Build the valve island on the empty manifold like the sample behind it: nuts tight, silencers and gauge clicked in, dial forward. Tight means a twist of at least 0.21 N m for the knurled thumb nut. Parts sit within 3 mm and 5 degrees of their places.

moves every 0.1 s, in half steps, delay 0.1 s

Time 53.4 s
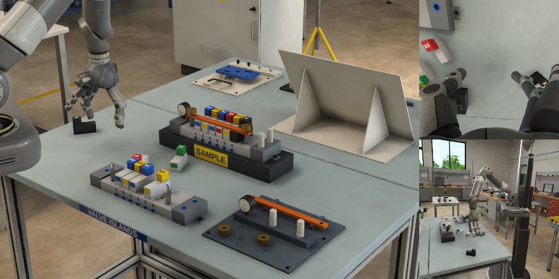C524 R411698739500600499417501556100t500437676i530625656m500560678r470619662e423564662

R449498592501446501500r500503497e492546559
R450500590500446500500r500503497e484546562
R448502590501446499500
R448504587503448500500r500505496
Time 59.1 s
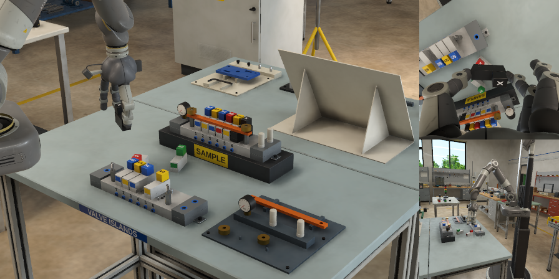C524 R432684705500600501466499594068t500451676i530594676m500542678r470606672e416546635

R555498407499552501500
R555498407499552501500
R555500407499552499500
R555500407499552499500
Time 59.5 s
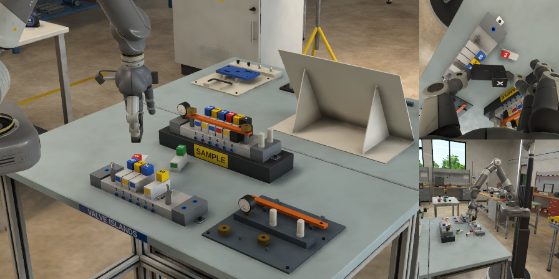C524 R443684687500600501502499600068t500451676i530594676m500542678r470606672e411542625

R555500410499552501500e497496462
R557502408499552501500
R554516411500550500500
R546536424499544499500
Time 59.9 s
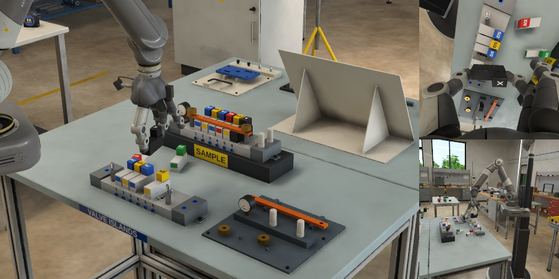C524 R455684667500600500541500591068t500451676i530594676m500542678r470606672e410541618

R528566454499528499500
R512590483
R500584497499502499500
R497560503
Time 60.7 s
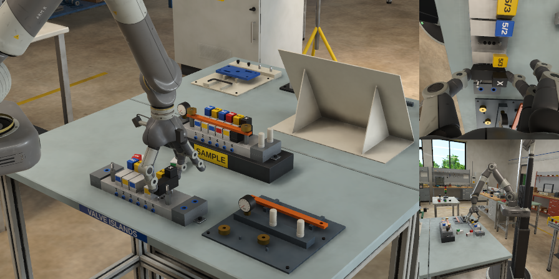C524 R464707653500600500565500576068t500451676i530594676m500542678r470606672e427553620

hold
hold
hold
R499502501
R494504503
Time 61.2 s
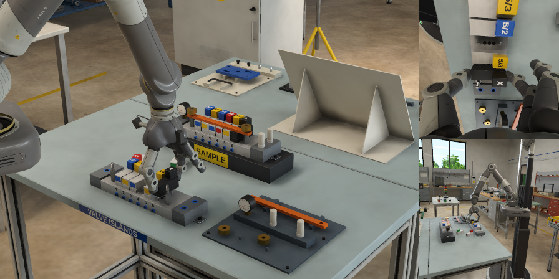C524 R464708653500600500565500576068t500451676i530594676m500542678r470606672e427553620

R494508503
R497510503
R499510501
R500510500
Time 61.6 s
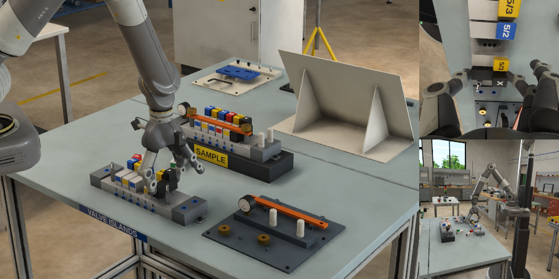C524 R463709653500600500565500576068t500451676i530594676m500542678r470606672e428553621

R500510500
R500510500
R500510500
R500508500
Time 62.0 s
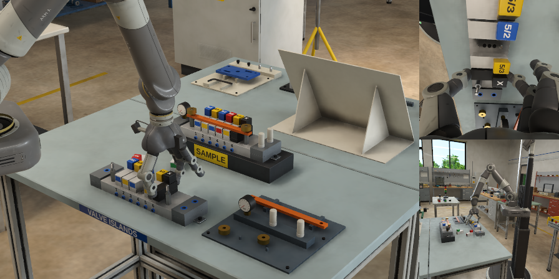C524 R463711654500600500565500576068t500451676i530594676m500542678r470606672e429555622

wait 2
R500504500t500511499m500482497r500501499
Rt500502500m500497500r500501500
R500502500t500499500m500501500
R500496500t500497500m500502500r500501499
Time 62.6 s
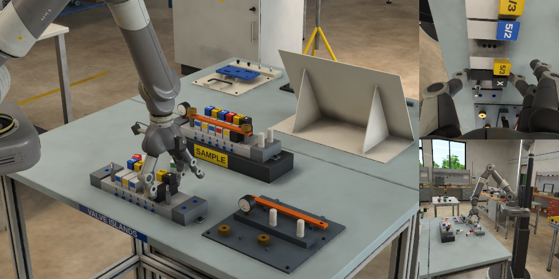C524 R463712653500600500565500576069t500451676i530594676m500543678r470605673e430555623

R500488500t500497500m500503500
R500480500t500494500i500506498m500508500r500503498
R500464500t500493500i500518491m500509500r500511492
R500454500t500496500i500517490m500507500r500514490
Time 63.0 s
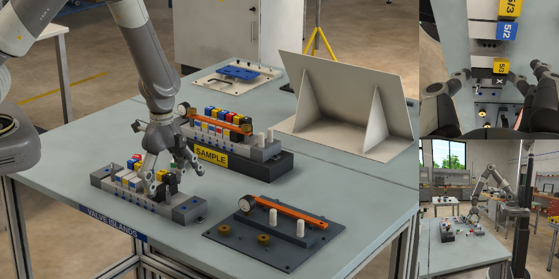C524 R463711654500600500565500576074t500448676i530594676m500546678r470605672e428554622

R500454500t500499500i500516490m500503500r500513490
R500464500i500514490r500509492
R500480500i500510493r500506495
Ri500508494
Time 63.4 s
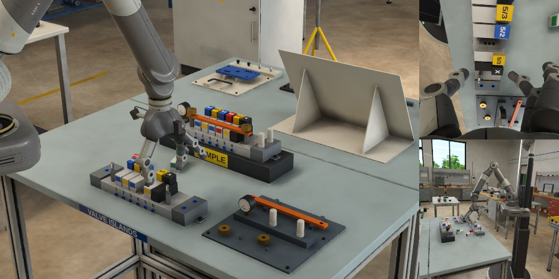C524 R463701653501600500565500576087t500443676i530614665m500553678r470619662e422549619

Ri500505496r500502498
hold
R500498500t500504500m500496500
R498486504t500512500m500488500r500503497
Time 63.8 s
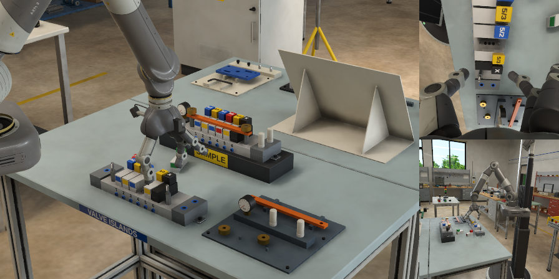C524 R463700654500600500565500576086t500444676i530625657m500553678r470622660e421548618

R494474511500496500500t500512500m500488500
R485474531500492500500t500512500m500488500e483488499
R474480554501488499500t500501500m500498500
R465488577501482499500t500507499i500498502m500489498r500502498
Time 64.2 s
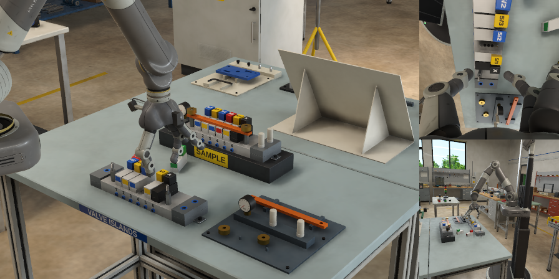C524 R462696655501600500563500577067t500453676i530625657m500543678r470620661e418546618

R456494591503478500500t500505500i500500499m500496500r500504496
R452498597503476500500t500505500m500497500
R453500596501476501500t500504500i500501499m500496500r500505496
R453504596501476501500t500509498i500499501m500485497r500501499
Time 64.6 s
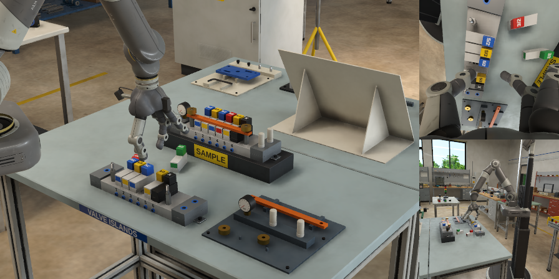C524 R452694675501600502550498587053t500460676i530622660m500536678r470620662e417546626

R456508593501476499500t500501500i500505496m500501500r500505496
R459520585503480497500r500505496
R465534571503484500500i500504496m500509502r500505496
R479544545503488500500r500503497
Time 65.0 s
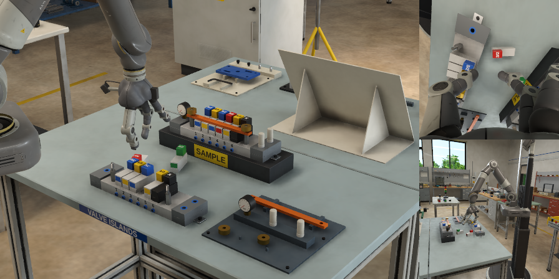C524 R443695694501600502535498594042t500464675i530622659m500530677r470620661e418549638

R491544520
R496532504r500501499
R500518500r500503497
R501508499
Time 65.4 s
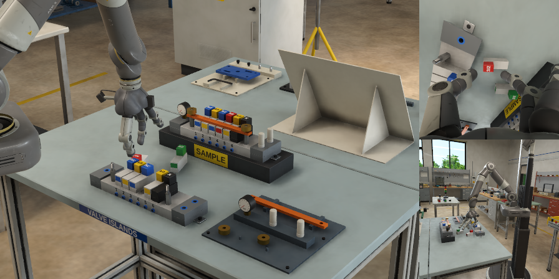C524 R439705702501600503529497596051t500462676i530625657m500536678r470622660e422555646

hold
hold
Rr500504496
hold
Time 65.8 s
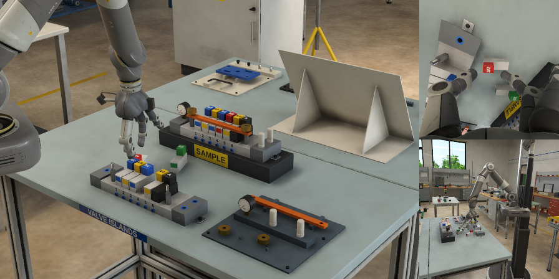C524 R439706702501600503529496596051t500462676i530625656m500536678r470622659e423555646

hold
R500512500t500508500m500491500r500503498
R499526501t500511500m500488500
R499534501499498501500t500511500m500488500e519522515
R500532500t500511500m500488500e518522513
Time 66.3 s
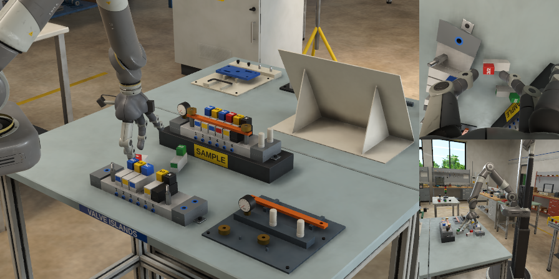C524 R439709702501600503529496596040t500467676i530625656m500530678r470623658e424557648

R499522499t500510500m500495500e510514510
R500512500t500504500m500494500
R500506500t500504498i500497502m500490496r500498502
Rt500509496i500493506m500479492r500493506
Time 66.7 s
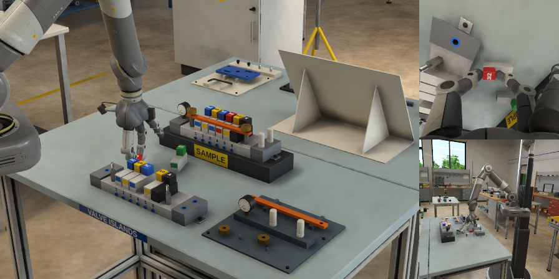C524 R439714702501600503528497596024t500476676i530625656m500523679r470625657e426560650

Rt500515493i500493506m500472487
Ri500492506m500474488r500492506
Rt500516494i500492506m500473488r500492506
Ri500492506m500474489r500492506
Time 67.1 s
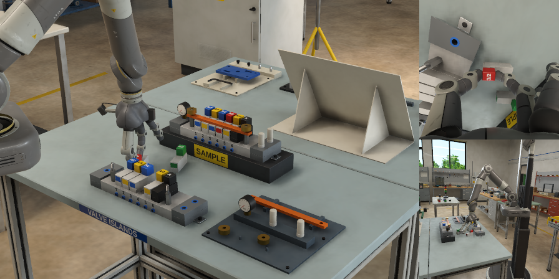C524 R439714702501600503528497596022t500476675i530618663m500521678r470618663e427561651

Ri500492505r500492505
Ri500492505r500492505
Ri500492505r500492505
Ri500492505r500492505
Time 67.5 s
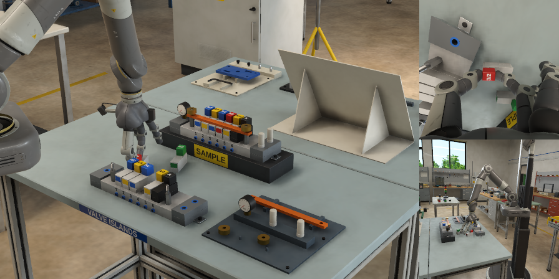C524 R439714702501600503528497596022t500476675i530608669m500521678r470608669e427561651

R500498500i500492504r500492505
R500490500i500493504r500494503
R500476500i500494503
R501456499500498500500
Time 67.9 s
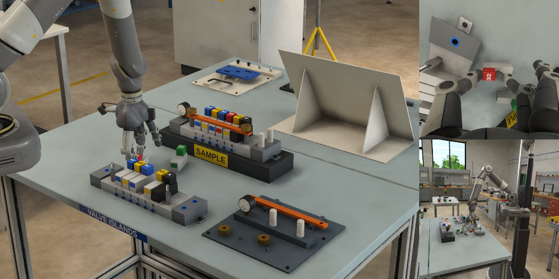C524 R439714702501600503528497596022t500476675i530599674m500521678r470599675e426560650

R502440496500494500500r500498501
R505426490500480500500
R508422482500460500500
R514438471499436501500
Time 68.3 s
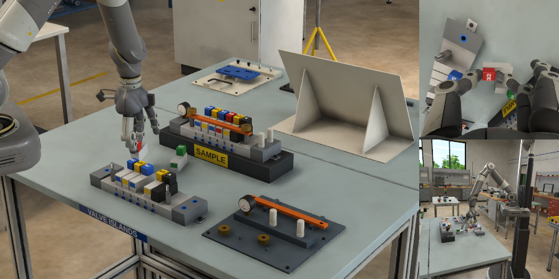C524 R439701701501600503521497598022t500476675i530595676m500521678r470596676e422553642

R517460462499420501500
R520478460499412501500
R520488457499408501500
R520492457499406501500e520508445
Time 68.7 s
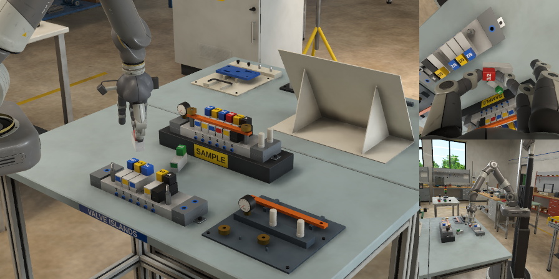C524 R443691694499600502465498594022t500476675i530595676m500521678r470596676e421549629

R520490457499408499500e517508445
R518490458499408499500e512506448
R517490460499408499500
R518490458500408500500
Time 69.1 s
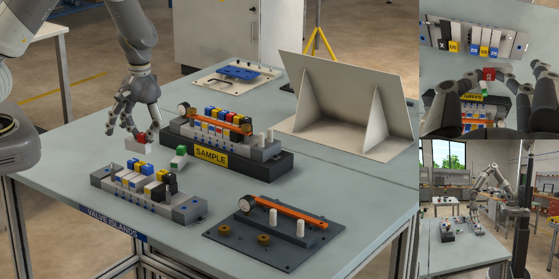C524 R447689684499600501413499548022t500476675i530595676m500521678r470596676e425551617

R518490458500408500500
R518490458500408500500
R517492460501410499500
R517496462500416497500
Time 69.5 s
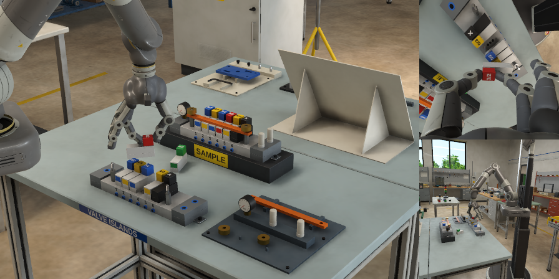C524 R451687675499600500402499480022t500476675i530595676m500521678r470596676e425552606

R515502464499422499500
R512510472500440500500
R508518482500460500500
R503520492500478500500e517518489
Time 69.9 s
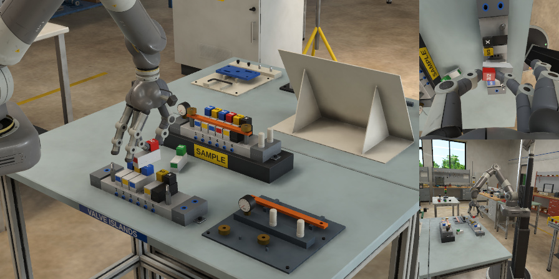C524 R454687667500600500428500430022t500476675i530595676m500521678r470596676e426555597

R500518497
R500510500
hold
hold
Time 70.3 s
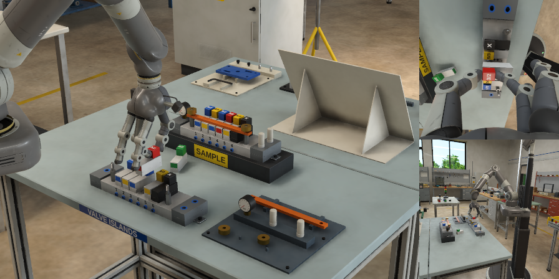C524 R455691666500600500436500423022t500476675i530595676m500521678r470596676e429557596

hold
hold
R501502501497500503500
R501504501494500505500
